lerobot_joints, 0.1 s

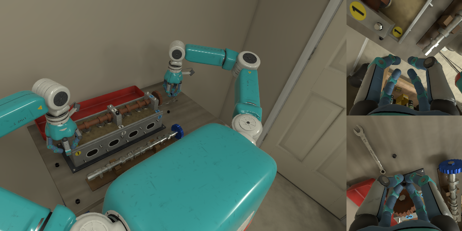R joints 100 77 -80 102 108 -91 -66, 464 -321 149, 0 0 -100, -37 93 0, 11, tips 0 -11 124, 11 0 123, 0 13 123, -12 0 123. L joints 107 64 -80 114 -68 88 -29, 407 189 156, 0 0 -100, -17 -98 0, 23, tips 0 18 123, 18 0 123, 0 -18 123, -18 0 123. Torso joints 335. Base. Camera -132 300 732, 52 -57 -64, -66 -74 12
{"right_j1.pos": 99.5, "right_j2.pos": 76.8, "right_j3.pos": -80.3, "right_j4.pos": 101.9, "right_j5.pos": 108.0, "right_j6.pos": -91.5, "right_j7.pos": -65.8, "right_grip.pos": 8, "right_thumb_x.pos": 0.0, "right_thumb_y.pos": -11.3, "right_thumb_z.pos": 124.2, "right_index_x.pos": 11.1, "right_index_y.pos": 0.0, "right_index_z.pos": 123.4, "right_middle_x.pos": 0.0, "right_middle_y.pos": 12.8, "right_middle_z.pos": 122.6, "right_ring_x.pos": -11.7, "right_ring_y.pos": 0.0, "right_ring_z.pos": 122.7, "left_j1.pos": 106.7, "left_j2.pos": 64.2, "left_j3.pos": -79.6, "left_j4.pos": 113.5, "left_j5.pos": -68.2, "left_j6.pos": 88.2, "left_j7.pos": -28.8, "left_grip.pos": 18, "left_thumb_x.pos": 0.0, "left_thumb_y.pos": 18.1, "left_thumb_z.pos": 123.3, "left_index_x.pos": 18.0, "left_index_y.pos": 0.0, "left_index_z.pos": 123.3, "left_middle_x.pos": 0.0, "left_middle_y.pos": -17.9, "left_middle_z.pos": 123.3, "left_ring_x.pos": -17.8, "left_ring_y.pos": 0.0, "left_ring_z.pos": 123.3, "t1.pos": 335.0, "forward.pos": 0.0, "left.pos": 0.0, "turn_left.pos": 0.0}

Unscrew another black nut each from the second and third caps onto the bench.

{"right_j1.pos": 98.8, "right_j2.pos": 79.1, "right_j3.pos": -84.4, "right_j4.pos": 102.3, "right_j5.pos": 107.1, "right_j6.pos": -87.6, "right_j7.pos": -49.5, "right_grip.pos": 0, "right_thumb_x.pos": 0.0, "right_thumb_y.pos": -4.2, "right_thumb_z.pos": 120.8, "right_index_x.pos": 5.7, "right_index_y.pos": 0.0, "right_index_z.pos": 121.1, "right_middle_x.pos": -1.0, "right_middle_y.pos": 5.5, "right_middle_z.pos": 119.5, "right_ring_x.pos": -4.7, "right_ring_y.pos": 0.0, "right_ring_z.pos": 118.8, "left_j1.pos": 106.8, "left_j2.pos": 59.7, "left_j3.pos": -75.7, "left_j4.pos": 103.4, "left_j5.pos": -67.9, "left_j6.pos": 94.1, "left_j7.pos": -57.6, "left_grip.pos": 18, "left_thumb_x.pos": 0.0, "left_thumb_y.pos": 19.0, "left_thumb_z.pos": 123.3, "left_index_x.pos": 18.4, "left_index_y.pos": 0.0, "left_index_z.pos": 123.4, "left_middle_x.pos": 0.0, "left_middle_y.pos": -18.1, "left_middle_z.pos": 123.2, "left_ring_x.pos": -17.9, "left_ring_y.pos": 0.0, "left_ring_z.pos": 123.3, "t1.pos": 335.4, "forward.pos": 0.0, "left.pos": 0.0, "turn_left.pos": 0.0}
